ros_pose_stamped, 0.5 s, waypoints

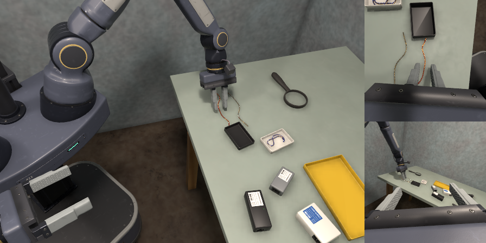R 414 -47 279, 22 97 -7, 92 -18 34, 110. L 373 506 32, 38 -22 -90, -51 -86 0, 24. Camera 741 -121 793, -42 49 -77, 75 66 1
right_pose: {position: {x: 0.4140, y: -0.0474, z: 0.2794}, orientation: {x: -0.484, y: -0.549, z: -0.598, w: 0.326}}
right_gripper: {position: 0.1100}
left_pose: {position: {x: 0.3732, y: 0.5057, z: 0.0324}, orientation: {x: 0.940, y: -0.258, z: 0.217, w: 0.059}}
left_gripper: {position: 0.0237}

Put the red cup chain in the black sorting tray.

right_pose: {position: {x: 0.4140, y: -0.0474, z: 0.2795}, orientation: {x: -0.484, y: -0.549, z: -0.598, w: 0.326}}
left_pose: {position: {x: 0.3741, y: 0.5058, z: 0.0124}, orientation: {x: 0.939, y: -0.261, z: 0.217, w: 0.059}}
left_gripper: {position: 0.0058}
